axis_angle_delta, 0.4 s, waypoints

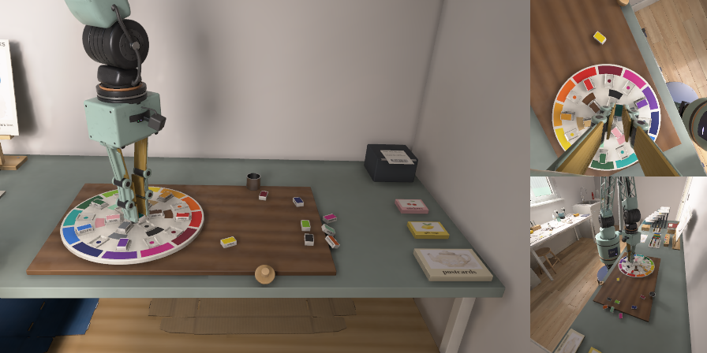R 551 -16 81, 1 -2 -100, -99 -13 0, 18. Base. Camera 68 -699 566, 72 53 -45, 61 -79 5

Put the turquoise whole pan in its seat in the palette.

position: -2.8 7.9 -0.1; rotation: 0.06 0.04 1.00 17.5; gripper: 1.3
base: 0.0 0.0 0.0
